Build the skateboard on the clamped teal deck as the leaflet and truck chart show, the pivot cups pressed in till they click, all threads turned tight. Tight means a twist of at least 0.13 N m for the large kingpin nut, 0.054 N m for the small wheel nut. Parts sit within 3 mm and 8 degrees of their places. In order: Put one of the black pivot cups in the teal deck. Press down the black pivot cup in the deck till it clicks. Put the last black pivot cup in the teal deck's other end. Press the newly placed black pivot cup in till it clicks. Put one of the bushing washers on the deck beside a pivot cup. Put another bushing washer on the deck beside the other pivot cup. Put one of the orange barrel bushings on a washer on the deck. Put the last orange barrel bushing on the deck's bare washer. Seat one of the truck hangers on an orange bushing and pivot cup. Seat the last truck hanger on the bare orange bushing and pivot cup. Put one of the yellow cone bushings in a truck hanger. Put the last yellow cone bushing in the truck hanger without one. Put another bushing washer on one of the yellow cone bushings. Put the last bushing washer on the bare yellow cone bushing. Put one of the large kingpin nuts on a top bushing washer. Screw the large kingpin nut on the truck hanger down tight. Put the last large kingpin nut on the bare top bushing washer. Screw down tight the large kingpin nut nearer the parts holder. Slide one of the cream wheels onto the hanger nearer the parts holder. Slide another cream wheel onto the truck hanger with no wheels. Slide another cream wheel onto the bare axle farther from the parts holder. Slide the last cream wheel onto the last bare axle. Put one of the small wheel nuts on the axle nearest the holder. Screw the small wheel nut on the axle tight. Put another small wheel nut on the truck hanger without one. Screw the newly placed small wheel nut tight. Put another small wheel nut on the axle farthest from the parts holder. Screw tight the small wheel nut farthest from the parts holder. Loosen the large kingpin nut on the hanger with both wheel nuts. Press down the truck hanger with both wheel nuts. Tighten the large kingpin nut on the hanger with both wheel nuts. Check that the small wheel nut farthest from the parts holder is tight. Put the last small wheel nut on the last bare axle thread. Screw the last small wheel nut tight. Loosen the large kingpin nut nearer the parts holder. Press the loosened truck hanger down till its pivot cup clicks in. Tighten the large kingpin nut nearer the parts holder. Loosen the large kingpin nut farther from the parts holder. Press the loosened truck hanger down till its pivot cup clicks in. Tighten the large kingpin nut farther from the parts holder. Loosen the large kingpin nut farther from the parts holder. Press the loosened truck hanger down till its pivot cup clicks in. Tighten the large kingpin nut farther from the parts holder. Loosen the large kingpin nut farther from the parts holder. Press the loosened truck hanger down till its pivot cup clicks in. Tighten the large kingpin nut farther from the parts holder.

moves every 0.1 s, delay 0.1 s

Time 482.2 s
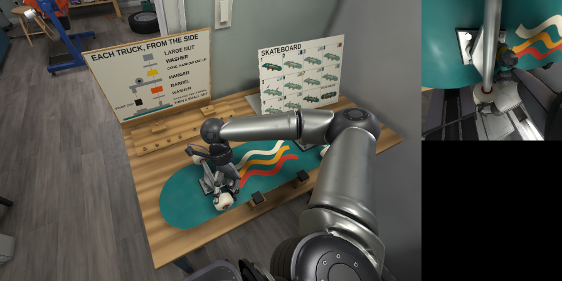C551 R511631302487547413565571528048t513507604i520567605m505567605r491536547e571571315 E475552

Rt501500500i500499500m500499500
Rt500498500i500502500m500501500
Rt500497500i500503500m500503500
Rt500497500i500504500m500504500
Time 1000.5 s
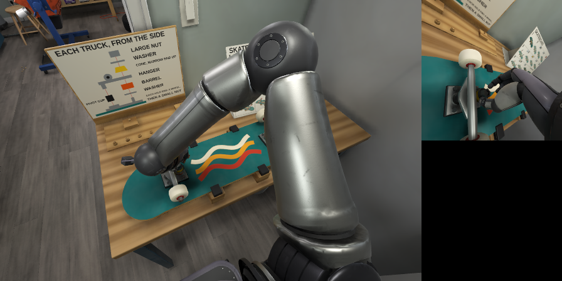C551 R475627328500600499532501595015t513520604i513559605m505536562r492534555e523532310 E475552

R499500499501502500500i500496500
Rt500503500i500495500
R499500499500502500500
R500500500500504500500t500503500i500495500
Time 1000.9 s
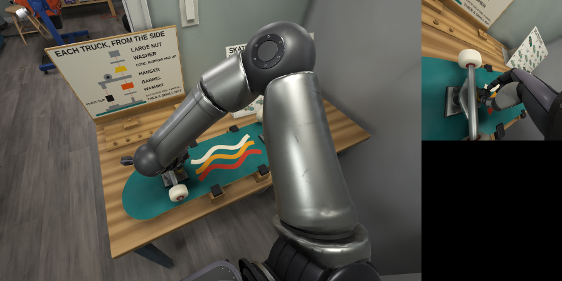C551 R475627328500600500533500594009t513524604i513554605m505536562r492534555e523532310 E475552

R500500499500513500500t500498500i500495500
R500499499500523500500t500499500i500499500
R499499499500532500500t501511497i502489496m500500499r500500499
R499499499500535500500t502523492i504479490m500500497r500500497
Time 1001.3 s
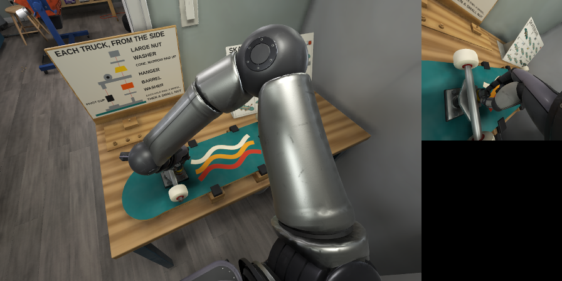C551 R475627328500600500548500587008t512523604i513551606m505536563r492534555e521533310 E475552

R499499498500527500500t504529488i506472485
Rm500500497
R500499498t506528487m500500497r500500498
Rr500500498
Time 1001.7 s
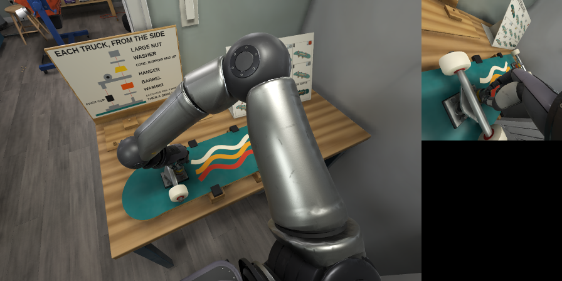C551 R475627328500600500571500570004t511526604i513550605m505537559r492534552e516535310 E475552

Rm500500497r500500498
hold
R500499499500506500500m500500497r500500498
R500499499500516500500
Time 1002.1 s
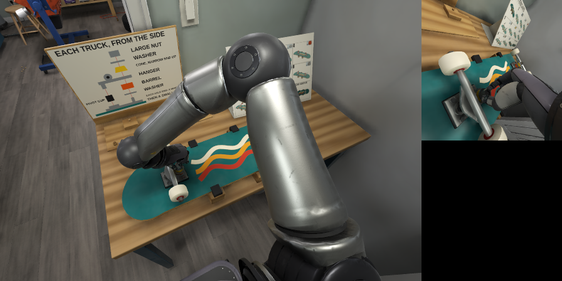C551 R475627328500600500571500570004t511527604i513550605m505537556r492534550e516535311 E475552

R500499499500525500500
R499499499500530500500m500501498r500501498
R499499499500526500500
R499499499500517500500
